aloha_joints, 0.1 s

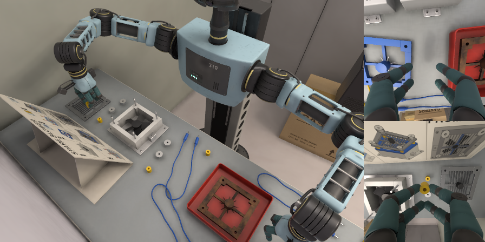R joints 114 65 -97 105 -77 101 -50, 448 -302 141, 0 0 -100, 0 -100 0, 12, tips 19 -13 130, 19 15 131, -19 6 128, -19 -5 128. L joints 114 83 -108 91 -87 96 -89, 431 493 71, 0 -1 -100, -11 -99 1, 44, tips 19 30 131, 19 -30 131, -19 -30 131, -19 30 131. Torso joints 606. Base. Camera 711 390 806, -47 -41 -78, -63 78 -3
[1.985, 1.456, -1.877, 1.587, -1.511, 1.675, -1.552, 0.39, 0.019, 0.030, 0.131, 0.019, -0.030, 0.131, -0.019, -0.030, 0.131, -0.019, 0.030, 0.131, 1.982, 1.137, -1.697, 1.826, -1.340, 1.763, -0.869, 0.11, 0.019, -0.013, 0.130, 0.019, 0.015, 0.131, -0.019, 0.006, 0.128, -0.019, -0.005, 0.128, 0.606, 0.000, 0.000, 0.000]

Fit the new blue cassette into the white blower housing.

[2.045, 1.405, -1.982, 1.297, -1.514, 1.647, -1.854, 0.39, 0.019, 0.031, 0.131, 0.019, -0.030, 0.131, -0.019, -0.030, 0.131, -0.019, 0.031, 0.131, 1.982, 1.137, -1.698, 1.825, -1.340, 1.763, -0.869, 0.00, 0.019, -0.002, 0.126, 0.019, -0.003, 0.123, -0.019, -0.004, 0.123, -0.019, 0.004, 0.123, 0.606, 0.000, 0.000, 0.000]
